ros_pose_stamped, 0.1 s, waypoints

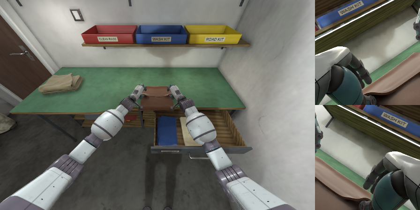R 871 -108 844, 66 21 -72, 69 22 69, 28, tips 21 34 153, 30 82 154, 6 82 154. L 878 120 841, 66 -21 -72, -69 22 -69, 28, tips 21 -34 153, 30 -82 154, 6 -82 155. Base. Head 0 49. Camera 182 0 1464, 66 0 -75, 0 -100 0
right_pose: {position: {x: 0.8713, y: -0.1083, z: 0.8438}, orientation: {x: 0.548, y: 0.748, z: 0.303, w: 0.219}}
right_gripper: {position: 0.0275}
right_thumb: {thumb_x: 0.0211, thumb_y: 0.0337, thumb_z: 0.1527}
right_index: {index_x: 0.0297, index_y: 0.0816, index_z: 0.1542}
right_middle: {middle_x: 0.0056, middle_y: 0.0817, middle_z: 0.1543}
left_pose: {position: {x: 0.8779, y: 0.1195, z: 0.8407}, orientation: {x: -0.548, y: 0.749, z: -0.301, w: 0.220}}
left_gripper: {position: 0.0277}
left_thumb: {thumb_x: 0.0214, thumb_y: -0.0339, thumb_z: 0.1529}
left_index: {index_x: 0.0299, index_y: -0.0820, index_z: 0.1542}
left_middle: {middle_x: 0.0062, middle_y: -0.0821, middle_z: 0.1548}
base: {forward: 0.0000, left: 0.0000, turn_left: 0.000}
head: {pan: -0.001, tilt: 0.848}

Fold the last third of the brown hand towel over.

right_pose: {position: {x: 0.8653, y: -0.1083, z: 0.8448}, orientation: {x: 0.548, y: 0.748, z: 0.303, w: 0.219}}
right_gripper: {position: 0.0324}
right_thumb: {thumb_x: 0.0211, thumb_y: 0.0297, thumb_z: 0.1528}
right_index: {index_x: 0.0297, index_y: 0.0866, index_z: 0.1542}
right_middle: {middle_x: 0.0057, middle_y: 0.0867, middle_z: 0.1543}
left_pose: {position: {x: 0.8718, y: 0.1205, z: 0.8417}, orientation: {x: -0.548, y: 0.749, z: -0.301, w: 0.220}}
left_gripper: {position: 0.0319}
left_thumb: {thumb_x: 0.0214, thumb_y: -0.0299, thumb_z: 0.1529}
left_index: {index_x: 0.0299, index_y: -0.0860, index_z: 0.1542}
left_middle: {middle_x: 0.0061, middle_y: -0.0861, middle_z: 0.1539}
base: {forward: 0.0006, left: 0.0000, turn_left: 0.000}
head: {pan: 0.008, tilt: 0.844}
